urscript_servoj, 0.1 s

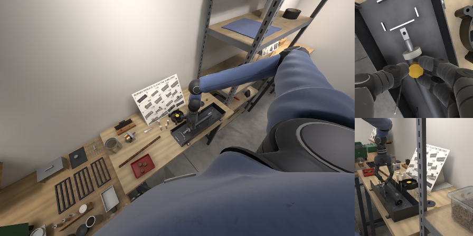R joints 76 59 -107 123 -69 -21 163, 522 -328 931, -1 0 -100, 98 -21 -1, 12, tips 0 -18 176, 15 16 178, -15 16 178. Torso joints 922. Base. Head -24 55. Camera 122 -38 1727, 52 -23 -82, -41 -91 0
servoj([1.3332, 1.0295, -1.8699, 2.1530, -1.2089, -0.3725, 2.8529])
rq_move(235)
set_thumb([0.000, -0.018, 0.176])
set_index([0.015, 0.016, 0.178])
set_middle([-0.015, 0.016, 0.178])
set_torso([0.922])
set_base([0.000, 0.000, 0.0000])
set_head([-0.4173, 0.9567])

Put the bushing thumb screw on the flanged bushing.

servoj([1.3342, 1.0278, -1.8698, 2.1524, -1.2109, -0.3719, 2.8512])
rq_move(230)
set_thumb([0.000, -0.021, 0.177])
set_index([0.015, 0.019, 0.178])
set_middle([-0.015, 0.018, 0.178])
set_base([0.000, 0.000, -0.0003])
